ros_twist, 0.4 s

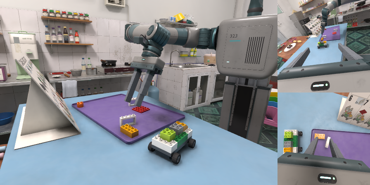R 706 -202 953, 44 -6 -90, -14 -99 0, 50. L 562 304 1109, 25 -90 -35, -97 -20 -17, 128. Base. Camera 1102 204 1135, -70 -67 -26, -69 72 1

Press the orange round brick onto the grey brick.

right_twist: {linear: {x: 0.017, y: -0.247, z: -0.015}, angular: {x: 0.00, y: 0.00, z: -0.24}}
right_gripper: {position: 0.050}
left_twist: {linear: {x: 0.000, y: -0.001, z: 0.000}, angular: {x: 0.00, y: 0.00, z: 0.00}}
left_gripper: {position: 0.128}
cmd_vel: {linear: {x: 0.000, y: 0.000}, angular: {z: 0.000}}
